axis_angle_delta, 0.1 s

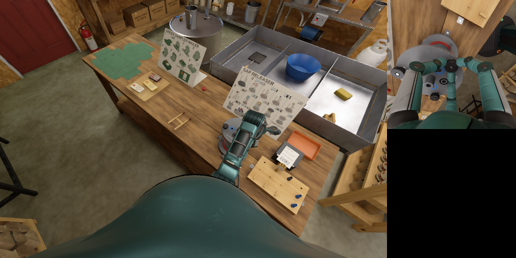R 486 -256 203, -1 0 -100, -68 73 0, 25, tips 0 -20 152, 18 10 152, -19 11 153. Base. Head 1 57. Camera 99 1 900, 54 1 -84, 3 -100 0

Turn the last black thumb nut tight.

position: 0.0 0.0 0.0; rotation: 0.00 0.00 -1.00 23.0; gripper: 0.8; thumb: 0.0 1.1 -0.5; index: -1.2 -0.7 -0.7; middle: 1.4 -0.8 -0.8
base: 0.0 0.0 0.0
